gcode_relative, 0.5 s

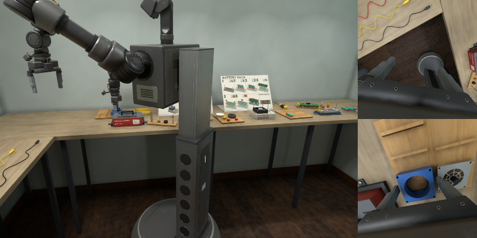R 635 -200 843, 1 0 -100, 63 -78 0, 96. L 456 378 1139, 0 0 -100, 0 -100 0, 110. Base. Camera -574 970 1356, 47 -82 -34, -87 -50 0

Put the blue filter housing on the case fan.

T1 G91 G1 X-1.1 Y0.0 Z-0.3 A0.0 B0.0 C0.0 S66.7
